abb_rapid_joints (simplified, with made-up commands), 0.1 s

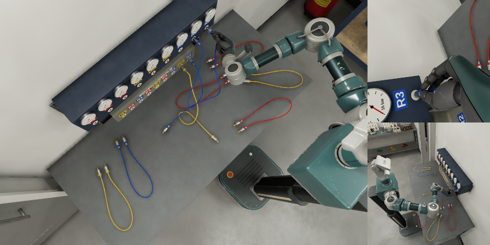R joints 85 30 -106 98 -163 93 54, 681 -131 328, 100 -1 0, -1 -76 -65, 0, tips 16 39 124, 21 54 125, 4 54 125, -9 40 66, -21 39 59. Torso joints 868. Base. Camera 323 391 1322, 16 -15 -97, -69 -73 0
MoveAbsJ [84.6,29.8,-105.9,98.4,-162.9,92.8,54.5], v10, fine, tool0;
g_MoveTo 0.1;
Set_thumb [15.8,39.2,124.1];
Set_index [21.2,54.2,125.3];
Set_middle [4.0,54.4,125.4];
Set_ring [-9.3,40.2,65.9];
Set_little [-21.0,39.5,59.3];
Set_torso [868.3];
Set_base [0.0,0.0,0.0];

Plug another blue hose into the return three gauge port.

MoveAbsJ [86.6,28.8,-108.2,96.9,-161.1,91.3,55.6], v100, fine, tool0;
g_MoveTo 0.5;
Set_thumb [15.8,39.3,124.1];
Set_index [21.2,53.5,125.1];
Set_middle [3.8,54.9,125.6];
Set_ring [-9.2,40.1,66.0];
Set_little [-21.0,39.7,59.2];
Set_torso [869.3];
Set_base [0.1,0.0,0.0];
